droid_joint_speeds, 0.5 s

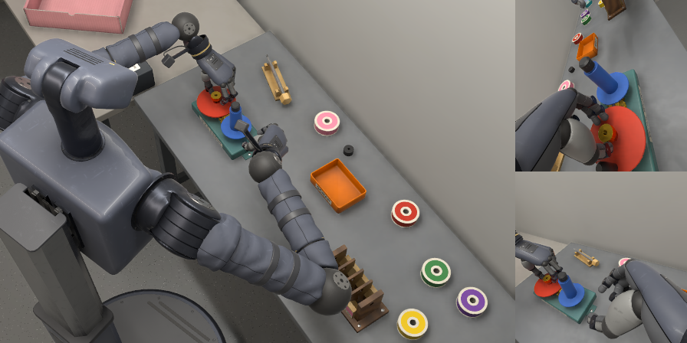R joints 32 52 -58 128 23 -51 96, 463 -72 195, 8 66 -74, 99 -12 0, 21, tips 15 22 124, 15 72 125, 6 44 74, -10 40 66, -21 39 60. L joints 44 25 -40 68 76 -78 -67, 577 142 86, 0 0 -100, -6 100 0, 32, tips 11 -22 125, 24 -69 125, 6 -70 126, -10 -40 66, -22 -39 60. Torso joints 817. Base. Camera -386 -749 1732, 43 33 -84, 62 -79 0

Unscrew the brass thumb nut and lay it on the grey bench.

[0.00, -0.01, 0.00, 0.00, 0.00, -0.01, 0.00, 0.78, 0.000, 0.000, 0.000, 0.000, 0.000, 0.000, 0.000, 0.000, 0.000, 0.000, 0.000, 0.000, 0.000, 0.000, 0.000, -0.04, 0.04, 0.03, 0.05, -0.01, 0.03, 0.06, 0.77, 0.000, 0.001, -0.001, 0.000, 0.012, 0.000, 0.000, 0.009, -0.001, 0.000, 0.000, 0.000, 0.000, 0.000, 0.000, 0.000, 0.000, 0.000, 0.000]
